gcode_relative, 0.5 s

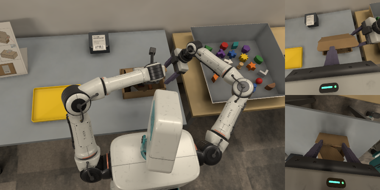R 535 -174 90, 0 41 -91, -100 -1 0, 83. L 455 -23 265, 53 1 -85, 2 -100 -1, 0. Base. Camera -154 149 1250, 44 -14 -89, -15 -99 8

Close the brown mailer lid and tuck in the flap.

T1 G91 G1 X-0.3 Y0.1 Z-0.9 A0.0 B0.0 C0.0 S83.3
T2 G91 G1 X-17.4 Y-0.9 Z-48.4 A0.0 B1.7 C0.0 S0.0
